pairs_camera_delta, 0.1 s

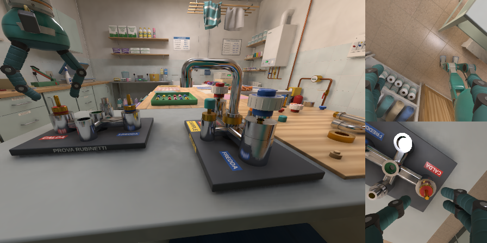R -291 -68 294, -3 95 32, -75 19 -63, 48, tips 0 -33 146, 12 31 147, -12 35 147. L -421 -42 -198, 0 94 34, 79 -21 58, 126, tips 0 75 145, 12 -74 147, -12 -74 147. Base. Head -38 20. Camera 1009, 0 -94 -34

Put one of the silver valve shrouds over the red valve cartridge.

R: position x=+22 y=-39 z=-10 rotation rx=+0.0 ry=-3.8 rz=-1.4 grip=-1 thumb thumb_x=+0 thumb_y=+0 thumb_z=+0 index index_x=+0 index_y=+0 index_z=+0 middle middle_x=+0 middle_y=-3 middle_z=+0 | L: position x=+0 y=+0 z=+0 | base forward=+0 left=+0 turn_left=+0.0 | head pan=+0.1 tilt=-0.1
